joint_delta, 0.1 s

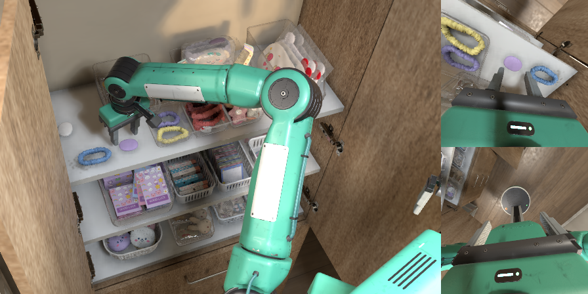R joints 143 25 -88 108 -37 97 -93, 326 -35 257, 0 0 -100, 0 -100 0, 110. L joints 130 6 103 98 54 66 -30, 393 686 42, 4 9 -100, -89 46 1, 46. Torso joints 841. Camera -344 229 1090, 60 17 -78, 37 -92 9

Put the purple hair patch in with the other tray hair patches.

L490500514513514482493509
